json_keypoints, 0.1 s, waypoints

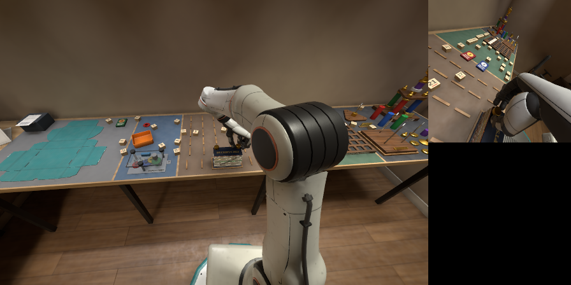R 588 58 877, 0 1 -100, 7 -100 -1, 24, tips 21 43 177, 34 89 178, 9 88 178, -14 59 85, -31 57 76. Base. Camera 24 160 1433, 72 2 -69, 3 -100 0
{"arm": {"points": [588.7, 57.2, 996.5, 586.6, 80.3, 876.7, 589.8, 36.0, 876.4], "thumb": [20.8, 43.1, 176.6], "index": [34.0, 89.1, 178.0], "middle": [8.7, 88.5, 177.9], "ring": [-14.0, 58.7, 85.4], "little": [-31.4, 57.4, 76.1]}, "base": [0.0, 0.0, 0.000]}

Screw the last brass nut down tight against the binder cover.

{"arm": {"points": [587.5, 58.4, 998.3, 576.8, 78.1, 878.4, 598.4, 39.8, 878.2], "thumb": [21.0, 43.6, 176.7], "index": [34.4, 89.6, 178.1], "middle": [8.7, 88.2, 177.5], "ring": [-14.0, 57.0, 91.6], "little": [-30.4, 56.1, 81.2]}, "base": [0.0, -0.1, 0.000]}
